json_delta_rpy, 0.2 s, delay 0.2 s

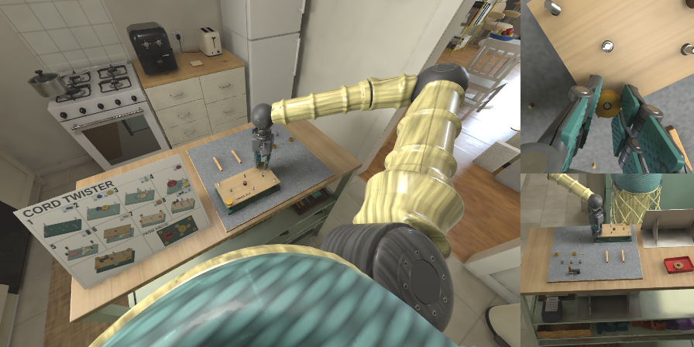R 572 -392 989, 0 1 -100, 77 64 0, 23. Base. Head -36 50. Camera 113 -46 1594, 52 -38 -76, -59 -81 0

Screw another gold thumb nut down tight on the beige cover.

{"arm": {"rotation": {"roll": -0.1, "pitch": 0.0, "yaw": -22.0}, "grip": 0.00}}
